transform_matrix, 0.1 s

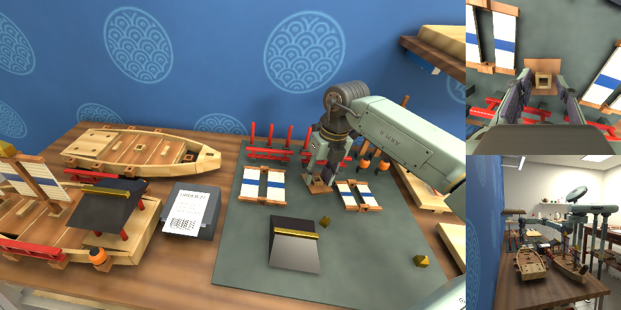R 739 41 36, 0 0 -100, -61 79 0, 44. Base. Head 29 40. Camera 230 41 498, 67 37 -65, 48 -88 0
matrix: -0.790 -0.613 0.001 0.739 -0.613 0.790 -0.001 0.041 0.000 -0.001 -1.000 0.036; gripper: 0.044
base: 0.000 0.000 0.000
head: 0.501 0.701

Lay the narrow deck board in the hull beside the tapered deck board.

matrix: -0.790 -0.613 -0.006 0.739 -0.613 0.790 -0.005 0.041 0.007 0.000 -1.000 0.036; gripper: 0.016
head: 0.502 0.700
